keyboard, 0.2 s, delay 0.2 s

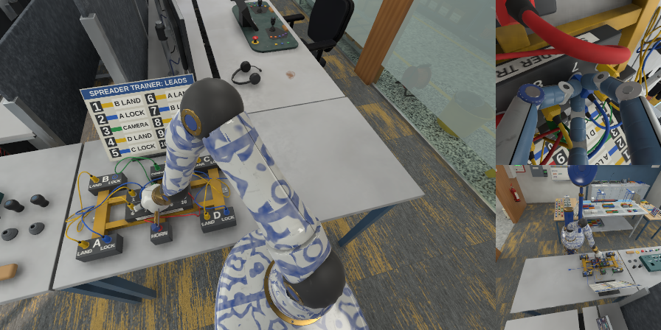R -353 715 346, -63 75 20, -70 -66 27, 3, tips 0 -4 143, 12 5 146, -11 5 146. Base. Camera 1585, 0 81 58, 100 0 0

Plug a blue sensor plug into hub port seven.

> thumb 0 -3 2 index 4 3 3 middle -4 2 3
